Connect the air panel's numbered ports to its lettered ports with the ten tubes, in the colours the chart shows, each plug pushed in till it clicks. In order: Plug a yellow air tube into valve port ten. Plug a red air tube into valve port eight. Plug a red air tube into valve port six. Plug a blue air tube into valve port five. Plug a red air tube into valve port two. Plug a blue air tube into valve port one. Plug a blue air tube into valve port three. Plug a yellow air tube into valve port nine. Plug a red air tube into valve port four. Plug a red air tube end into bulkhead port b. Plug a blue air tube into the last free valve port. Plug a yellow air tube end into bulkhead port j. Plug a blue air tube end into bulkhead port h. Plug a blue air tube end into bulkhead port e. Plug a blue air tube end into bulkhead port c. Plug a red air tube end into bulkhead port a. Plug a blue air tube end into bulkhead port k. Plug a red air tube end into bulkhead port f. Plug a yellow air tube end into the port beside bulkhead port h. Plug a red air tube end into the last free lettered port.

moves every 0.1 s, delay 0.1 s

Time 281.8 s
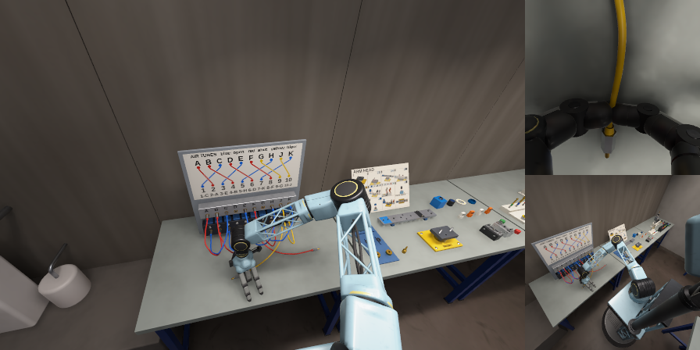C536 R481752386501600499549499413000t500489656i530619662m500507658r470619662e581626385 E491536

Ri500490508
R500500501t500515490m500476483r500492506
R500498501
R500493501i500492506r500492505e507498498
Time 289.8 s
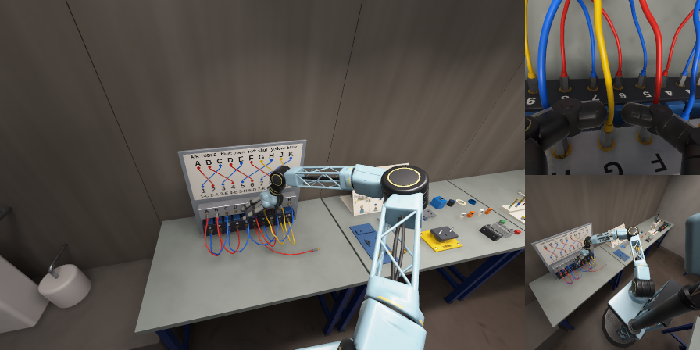C536 R506706441473596506406475475016t500481657i530622660m500520660r470617663e610601369 E491536

Rt500492502m500499500r500504497
Rt500492502
R504499499
R506493496t500493503
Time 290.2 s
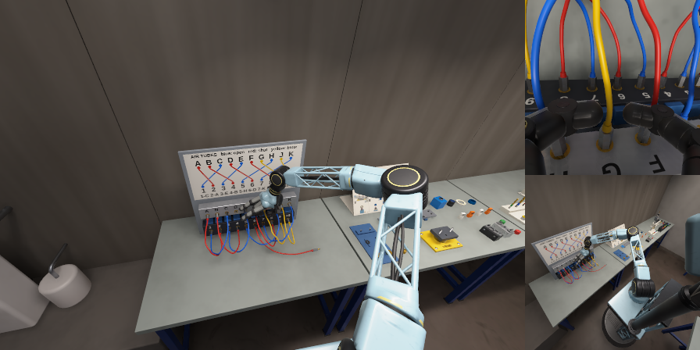C536 R506706441473596506406476475019t500478656i530624657m500520660r470625657e610601369 E491536

R510486491500504500500
R521477482499510499500
R533470473499516497500t500497502e521459469
R543471466498521496500t500503500
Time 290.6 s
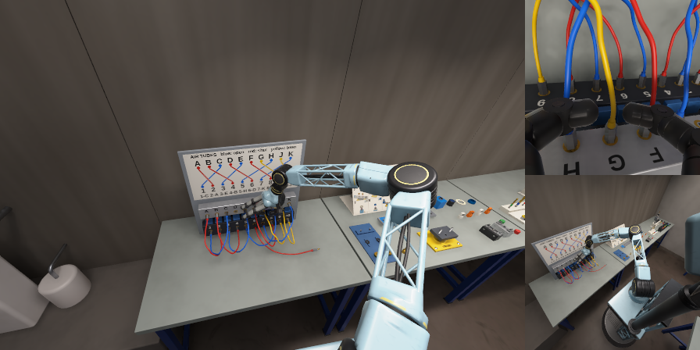C536 R510700437475596507405476481024t500473659i530624657m500520660r470625657e613594364 E491536

R550477463497525496500t500505499
R553483463497527496500t500505498e517451454
R556487463496529496500t500504499e514456454
R558496466495531496500e509462459
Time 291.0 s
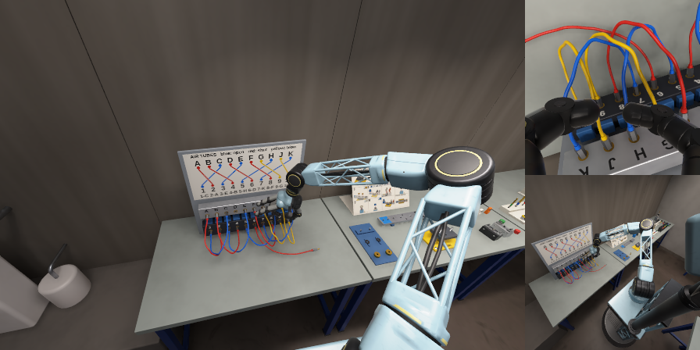C536 R531690423484598513403482516021t500476659i530624657m500520660r470625657e622572346 E491536

R558506472494534496500e503470468
R554521482493536496500e499484484
R549534492492536497500e498499501
R541547504493534498500e497514518
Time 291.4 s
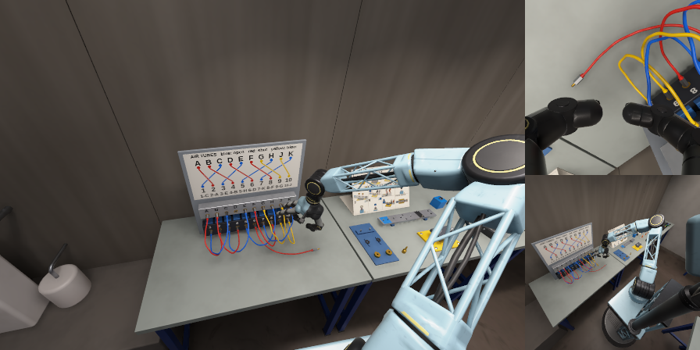C536 R555692411495599511422489562019t500478658i530624657m500520660r470625657e624560332 E491536

R533554512494531498500e498527529
R524553516495526499500
R516548517496521499500
R509534513498514499500
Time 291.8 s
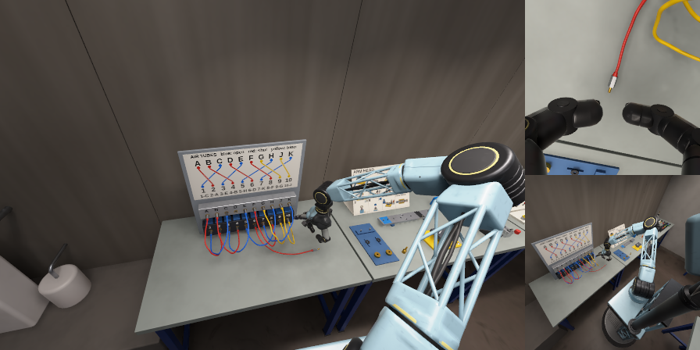C536 R570713414499600502459498591019t500478658i530624657m500520660r470625657e624570342 E491536

R504521509499508500500e499517513
R502509504500503500500e501509505
Re500503502
hold
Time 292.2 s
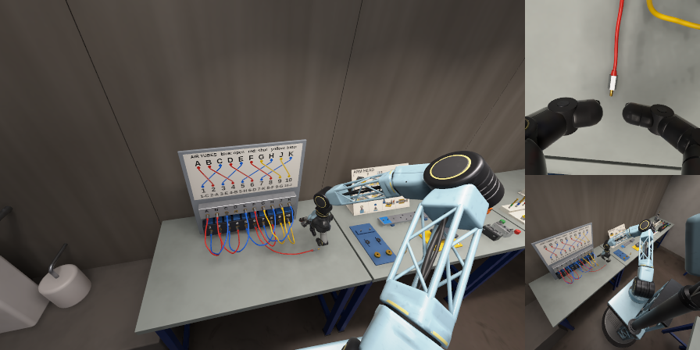C536 R573724418500600499473501596019t500478658i530624657m500520660r470625657e623578348 E491536

hold
R497506500
R495514499
R490527499500501500500
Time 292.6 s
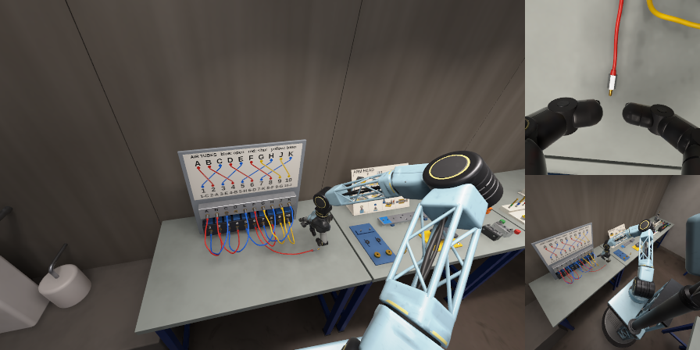C536 R572725418500600499472501596019t500478658i530624657m500520660r470625657e623578349 E491536

R489537499e492522519
R489542499501501500500e493527520
R491541498501502500500e492526519
R493534499e493522516
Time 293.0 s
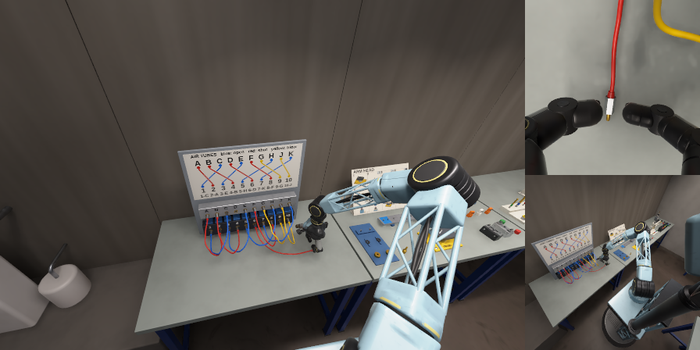C536 R568739417500600499474501596019t500478658i530624657m500520660r470625657e620587356 E491536

R496527499e495517511
R499518499e497512507
R500511499e498507504
Re499503502
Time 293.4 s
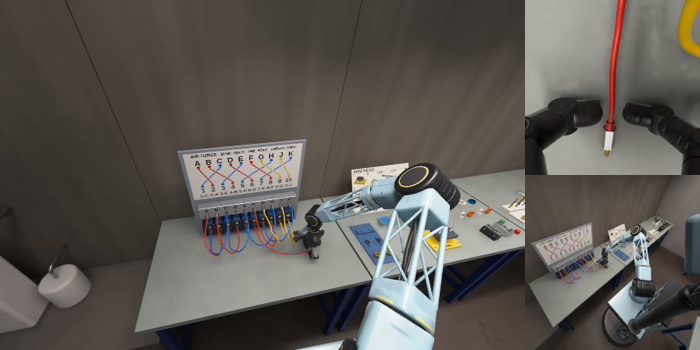C536 R566751417500600500475500597019t500478658i530624657m500520660r470625657e618595361 E491536

hold
Ri500499501m500498500r500499501
Rt500502499i500497503m500495498r500494505
Rt500504498i500494505m500491496r500493506
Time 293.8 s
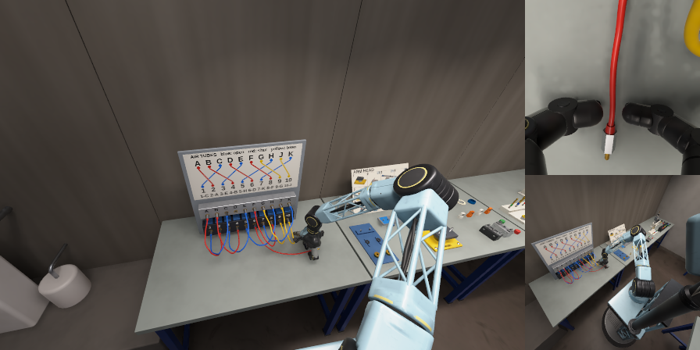C536 R566752417500600500475500597018t500478657i530624657m500519660r470625657e618595362 E491536

Rt500510495i500493506m500483491r500493506
Rt500515492i500492506m500478486r500492506
R500501500t500515493i500492506m500481489r500492506
Rt500514493i500492506m500483491r500492506
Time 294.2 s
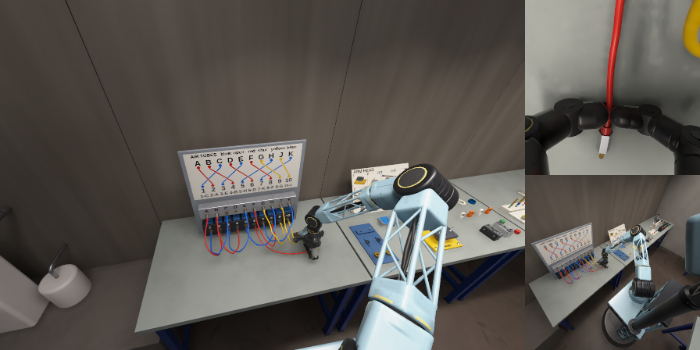C536 R566752417500600501475499597000t500484655i530618662m500508654r470618663e618595362 E491536

R500501499t500514493i500492505m500482490r500492506
R500500500500500500500t500515492i500492505m500480489
Rt500516491i500492505m500479488r500492505
Rt500516490i500492505m500478487r500492505
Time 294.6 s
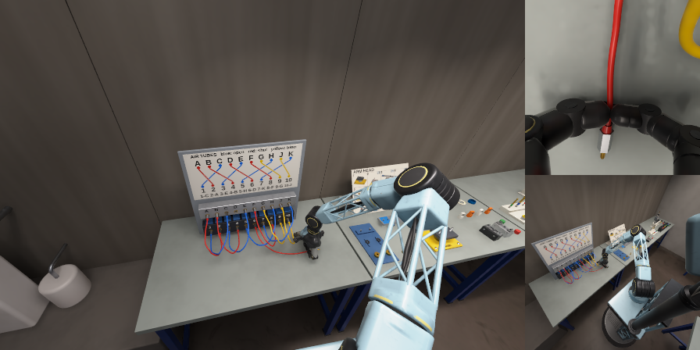C536 R566752418499600503475497597000t500486657i530612666m500508657r470613666e618594361 E491536

Rt500517490i500492505m500478486r500492505
Rt500518489i500492505m500477485r500492505
Ri500492505r500492505
R501502498496500499500t500518488i500492505m500476484r500492505
